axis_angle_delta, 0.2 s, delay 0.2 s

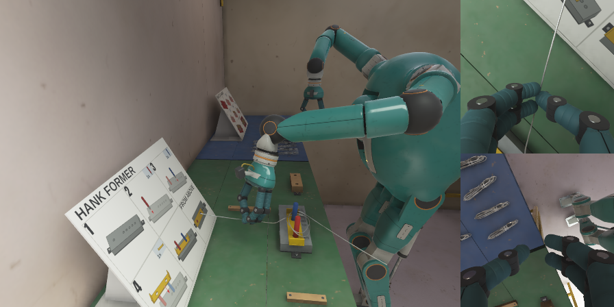R 300 -222 190, 0 0 -100, -94 34 0, 16, tips 0 -17 145, 12 16 147, -12 16 147. L 544 528 93, 27 25 -93, 68 -74 0, 0, tips 0 7 144, 12 -5 144, -12 -6 145. Base. Camera 488 1163 494, 14 -93 -33, -99 -14 -3

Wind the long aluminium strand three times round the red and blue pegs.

right position: 0.0 0.0 0.0; gripper: 1.7; thumb: 0.0 0.0 0.0; index: 0.0 0.0 0.0; middle: 0.0 0.0 0.0
left position: -3.8 3.1 -0.9; rotation: -0.04 0.03 1.00 17.0; thumb: 0.0 -0.3 -0.1; index: 0.0 0.2 -0.1; middle: 0.0 0.4 -0.1
base: 0.0 0.0 0.0
